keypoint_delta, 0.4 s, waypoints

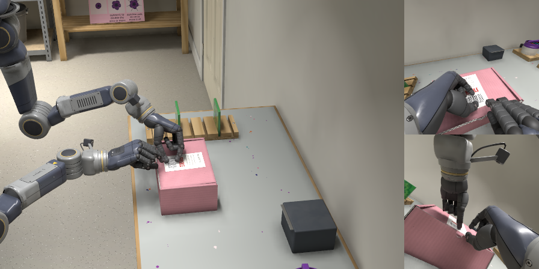R -129 935 1359, 79 60 12, 60 -80 8, 0, tips 17 39 122, 15 65 125, 7 44 74, -10 40 66, -21 39 60. L -88 939 1393, 12 82 -57, -99 5 -14, 6, tips 14 -32 124, 15 -62 125, 7 -43 74, -10 -40 66, -22 -39 60. Base. Camera 1041, 0 53 85, 100 0 0

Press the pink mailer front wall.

R483472467464540492516484499t492466502i500499500m500500500r500500500l500500500 L493458529494501500503501501t500503500i500500500m500500500l500500500 B500500500
